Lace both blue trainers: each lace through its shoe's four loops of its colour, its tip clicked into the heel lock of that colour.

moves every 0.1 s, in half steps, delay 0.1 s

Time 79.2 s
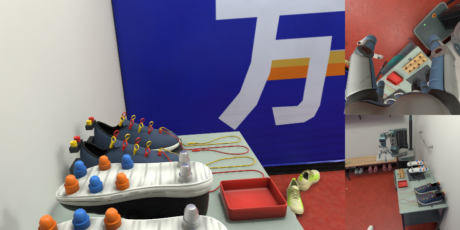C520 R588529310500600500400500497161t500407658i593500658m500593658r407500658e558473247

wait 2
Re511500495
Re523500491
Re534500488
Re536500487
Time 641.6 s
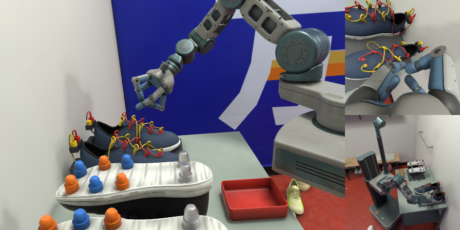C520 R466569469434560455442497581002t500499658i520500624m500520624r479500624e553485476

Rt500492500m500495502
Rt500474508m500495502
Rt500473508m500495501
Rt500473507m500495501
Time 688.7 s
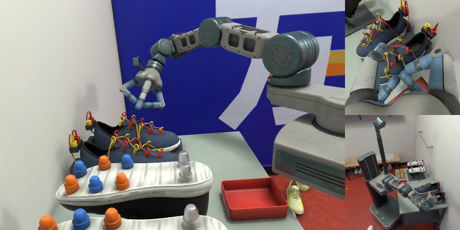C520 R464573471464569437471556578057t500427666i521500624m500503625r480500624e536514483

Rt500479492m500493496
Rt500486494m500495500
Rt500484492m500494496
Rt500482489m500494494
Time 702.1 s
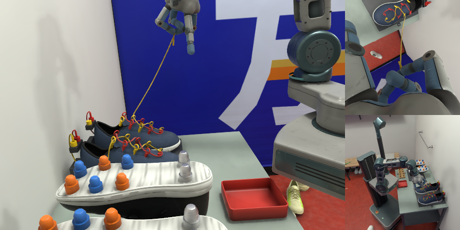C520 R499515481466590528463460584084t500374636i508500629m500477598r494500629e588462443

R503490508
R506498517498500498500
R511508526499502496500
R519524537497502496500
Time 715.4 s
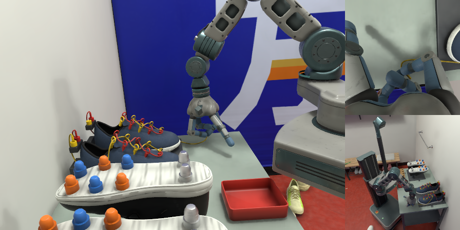C520 R522602466509599494441510580083t500374636i507500632m500476598r493500632e559481458

R407422518509422493500
R399420519509422495500
R395424518508422497500
R395428518510422499500
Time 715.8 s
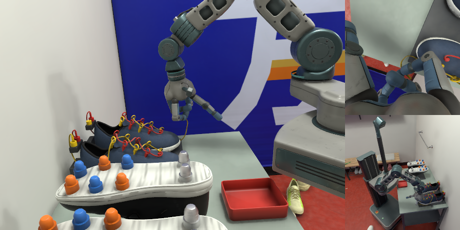C520 R502585470512599506407509536083t500374636i507500632m500476598r493500632e553479452

R393434516510422501500
R393438512510422501500
R398450509510422503500
R407464502510424503500
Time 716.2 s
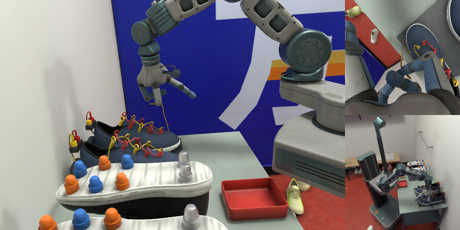C520 R480571473505599516402508479083t500374636i507500632m500476598r493500632e542481447

R431492491509432505500
R453520478507442505500
R476534467503462504500
R489536458502482502500
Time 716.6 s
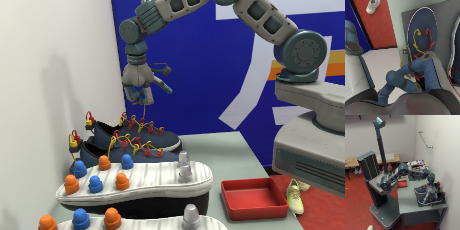C520 R466571470493598521422508438083t500374636i507500632m500476598r493500632e536483444

R492528457502494502500
R489518458
R490510468500500500500
R493504479
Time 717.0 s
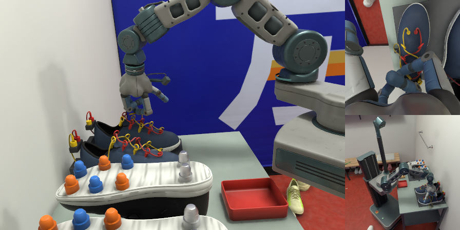C520 R464576461491597521425507434083t500374636i507500632m500476598r493500632e535484440

hold
R500500498
hold
hold
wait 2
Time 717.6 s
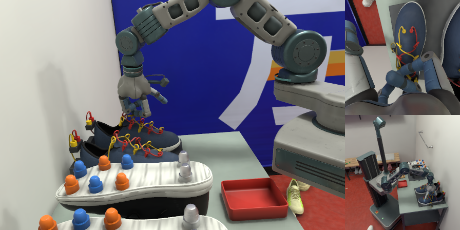C520 R463577460491597521425508434083t500374636i507500632m500476598r493500632e534484439

hold
hold
hold
hold
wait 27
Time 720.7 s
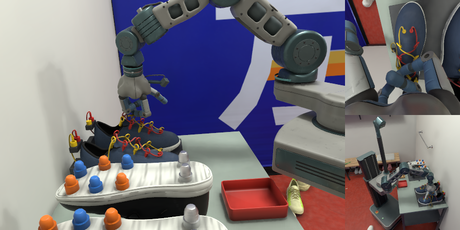C520 R463577460491597521425508434083t500374636i507500632m500476598r493500632e534484439

hold
hold
hold
hold
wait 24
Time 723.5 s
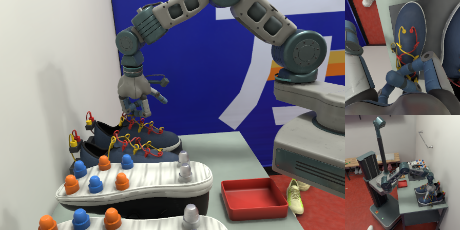C520 R463577460491597521425508434083t500374636i507500632m500476598r493500632e534484439

R494500497505498495500
R488500496511494489500i497500498r503500498
R481502491514494488500
R481502489514494488500
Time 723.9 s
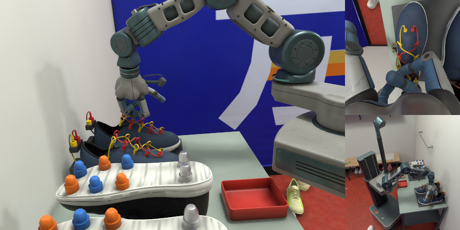C520 R462577459495597526427514433083t500374636i507500632m500476598r493500632e531485436

R483502488i497500497r503500497
R486500486
R489498491500498502500e499508496
R489496492497492508500e515502508
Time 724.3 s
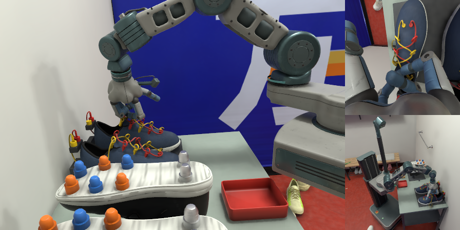C520 R459577457499595530430520432083t500374636i507500632m500476598r493500632e524488431

R491498495490482517500
R494498497480474526500
R496498497474474529500
R495500495472476527500
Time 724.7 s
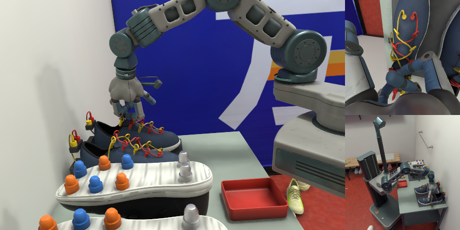C520 R456577455483596520438505422083t500374636i507500632m500476598r493500632e531487436

R493500491475484521500
R493500491480492515500
R495504493485498510500
R496508497489498507500
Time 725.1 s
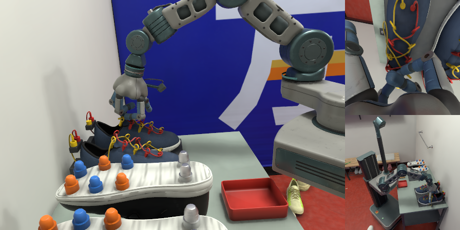C520 R454577453469595503447485417083t500374636i507500632m500476598r493500632e540485445

R498510500491498505500
R498508502494498503500
hold
hold
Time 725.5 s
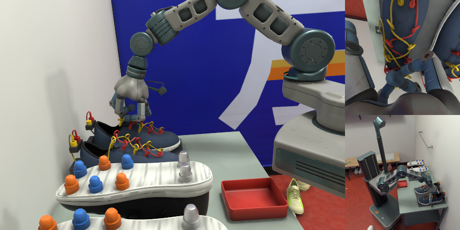C520 R454578453466594497448478417083t500374636i507500631m500476598r493500631e541485448

Ri504500503r500500501
Ri502500500r500500501
Rr499500500
R500504500i504500503r500500499
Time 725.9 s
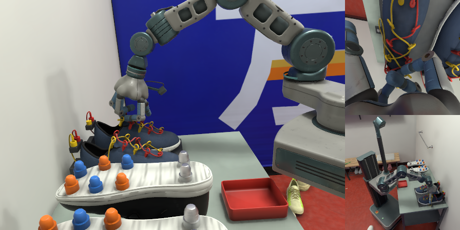C520 R454578453466594497448478417083t500374636i508500631m500476598r493500632e541485448

hold
Ri504500503
Ri504500503
hold
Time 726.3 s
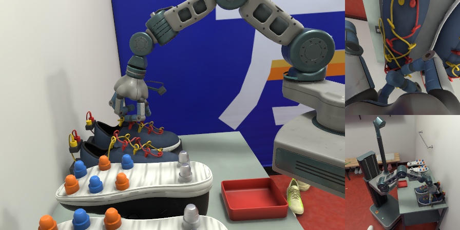C520 R454578453466594497448478417083t500374636i509500631m500476598r492500631e540486448

Ri504500503
hold
hold
hold
Ri510500507
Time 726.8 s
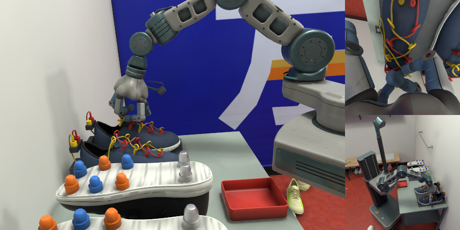C520 R454578453466594497448478417083t500374636i510500632m500476598r492500631e540486448

R500502502
R499498504i510500507
R501496504i511500507
R508484503502500500500i511500507
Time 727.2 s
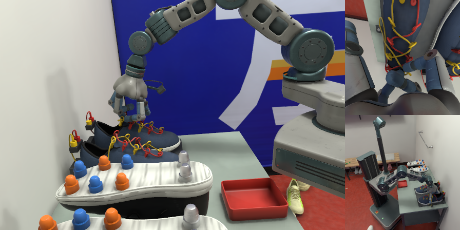C520 R453577454466594497448478417083t500374636i515500635m500476598r492500631e540486448

R514472502504500501500i511500506
R517458494510502499500i512500506
R516452482514504498500i512500505
R508454471518506498500i512500505
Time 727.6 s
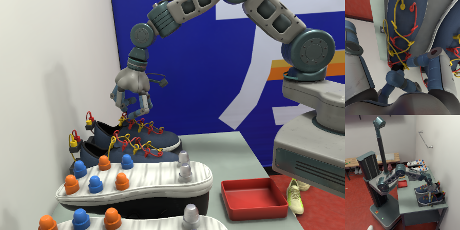C520 R456571453466594502447483417083t500374636i528500643m500476598r493500631e543482447

R502462466521506497500i513500504
R496476471519506496500i510500504
R493488479512504498500i507500503
R495496489i504500503
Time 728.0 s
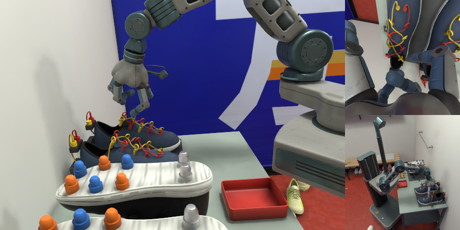C520 R456564448468594515443494418083t500374636i541500648m500476598r493500631e545478438

Ri503500503
Ri503500503
Ri504500503
Rt500517514i488500491m500510510r490500495
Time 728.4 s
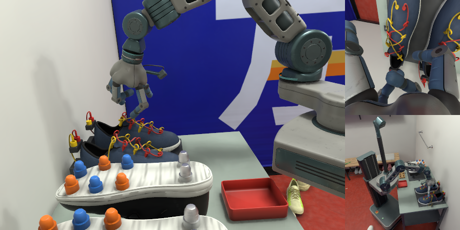C520 R456564447469594516443495418083t500374636i546500651m500476598r493500631e544478436

Rt500558531i477500477m500535524
Rt500599527m500538523
Rt500603507m500530516r495500497
Rt500565494m500515506r495500498
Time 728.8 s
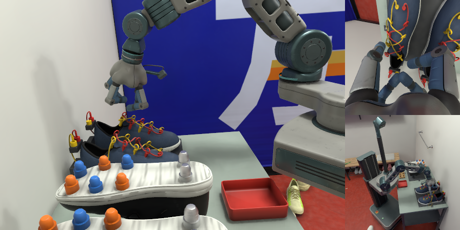C520 R456564447469594516443495418039t500449669i525500632m500507620r483500626e544478436

Rt500528492i497500495m500506501
Rt500512495i497500495m500506501
hold
hold
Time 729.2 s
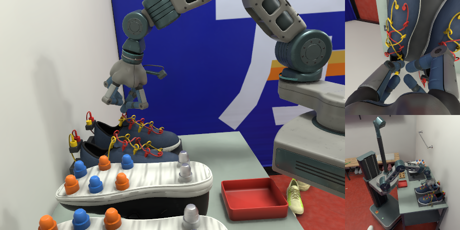C520 R456564447469594516443495418002t500497659i522500626m500518624r479500625e544478436

Rm500502500
Rt500492501m500495502
Rm500495502
Rt500491501m500495502
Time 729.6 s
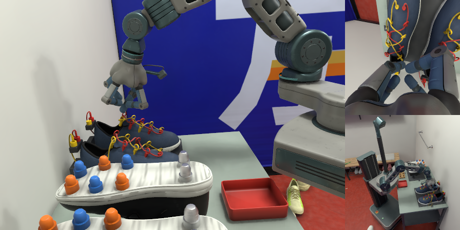C520 R456564447469594516443495418003t500496658i521500625m500518626r479500625e544478436

Rt500473509m500495502
Rt500473508m500495501
Rt500473507m500495501
Rt500472503m500494500
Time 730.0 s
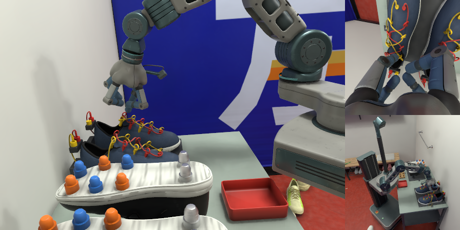C520 R456564447469594516443495418025t500469666i521500625m500512628r479500625e544478436

Rt500472501m500494499
Rt500472498m500493497
Rt500477496m500493496
Rt500478495m500493496
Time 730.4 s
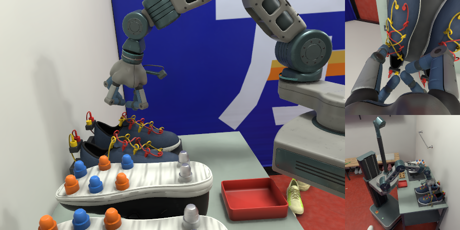C520 R456564447469594516443495418051t500435667i521500625m500505626r479500625e544478436

Rt500478493m500493496
Rt500479492m500493495
Rt500489495m500494500
Rt500486492m500494498
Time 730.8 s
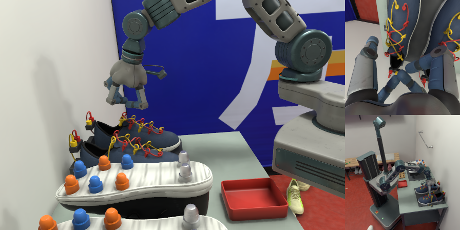C520 R456564447469594516443495418070t500408659i521500625m500497621r479500625e544478436

Rt500482489m500494494
Rt500479487m500493491
Rt500479485m500494491
Rt500484487m500494493
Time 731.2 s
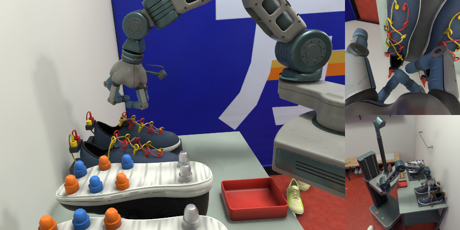C520 R456564447469594516443495418084t500387646i521500625m500489615r479500625e544478436

Rm500495494
Rm500495494
Rm500495494
Rm500495494
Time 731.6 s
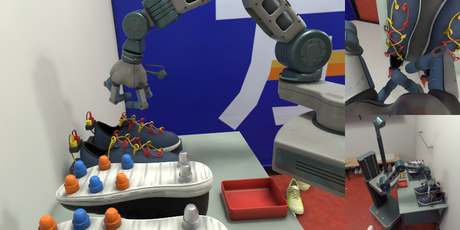C520 R456564447469594516443495418089t500375637i521500625m500483608r479500625e544478436

Rm500495493
Rm500495493
Rm500497495
hold
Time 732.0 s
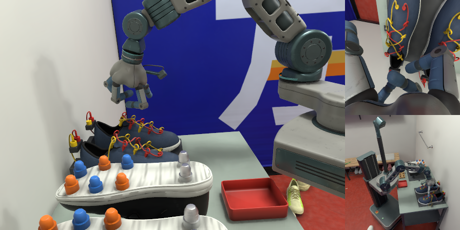C520 R456564447469594516443495418084t500375637i521500625m500477600r479500625e544478436

R498504502503502496500
R494508503505506493500
R490518503508512487500
R487526504509518481500
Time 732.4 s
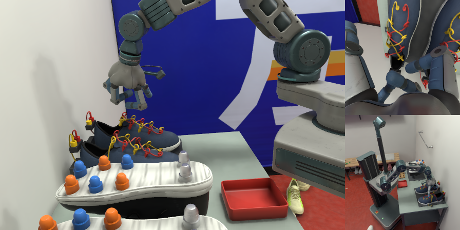C520 R455565447473594519441499420083t500375637i521500625m500477599r479500625e541479435

R483530504511520477500
R483530504511520477500
R488524500509518481500
R494516501506512487500
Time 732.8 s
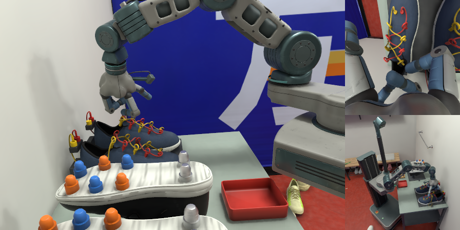C520 R453571448491595528431515429083t500375637i521500625m500477599r479500625e527486429

R498508502503506492500
hold
hold
hold
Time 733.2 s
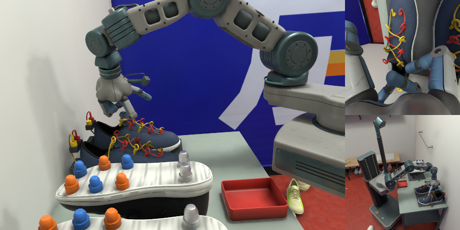C520 R452573449497595530429519432083t500375637i521500625m500477599r479500625e520490425

hold
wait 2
R500504500
R500510502500500502500
R501516504
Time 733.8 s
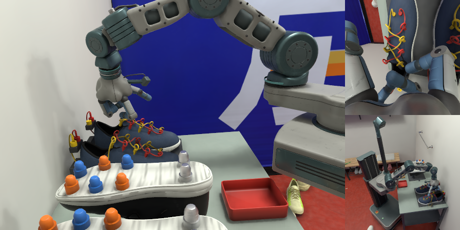C520 R452573449497595531429519432083t500375637i521500625m500477599r479500625e520490425

R501518506498498502500
R499518506
R499514504
R502510502
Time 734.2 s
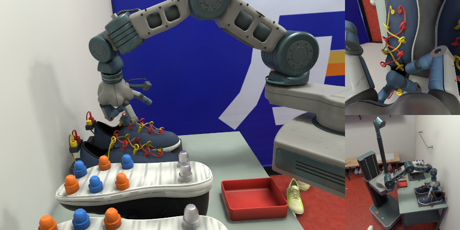C520 R452577450496595530429518431083t500375637i521500625m500477599r479500625e521491427

R502506502
R500504502
hold
hold
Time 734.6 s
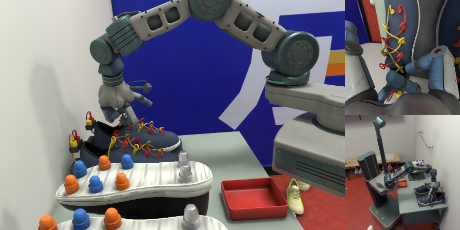C520 R452578450496595530429518431083t500375637i521500625m500477599r479500625e521491427

R500498500
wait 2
Ri495500502r505500502
hold
Ri495500502r505500502
Ri495500502r505500502
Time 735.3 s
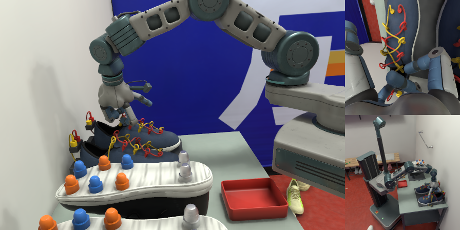C520 R452578450496595530429518431083t500375637i517500626m500477599r483500626e521491427

Ri495500502r505500502
Ri495500501r505500501
Ri494500500r506500500
Ri494500498r506500499
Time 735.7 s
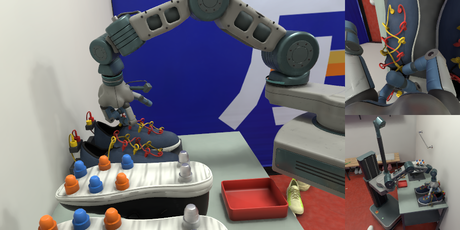C520 R452578450496595530429518431083t500375637i512500628m500477599r488500628e521491427

Ri493500497r507500498
Ri493500496r507500496
Ri493500496r507500496
Ri493500495r507500495
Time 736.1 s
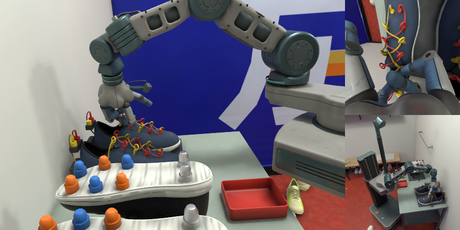C520 R452578450496595530429518431083t500375637i508500629m500477599r492500629e521491427

hold
Ri493500494r508500494
hold
R500502500498500502500
R498500498495498505500r508500493
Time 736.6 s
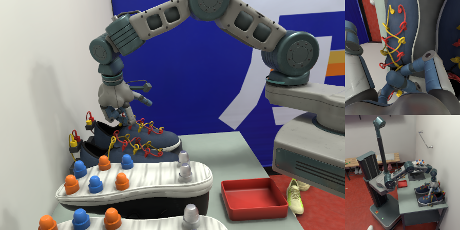C520 R452578450495595529429518431083t500375637i508500629m500477599r492500629e521491427

R495500495491496507500
R493498493489496511500e525498523
R493496491486496512500
R493496491484494514500
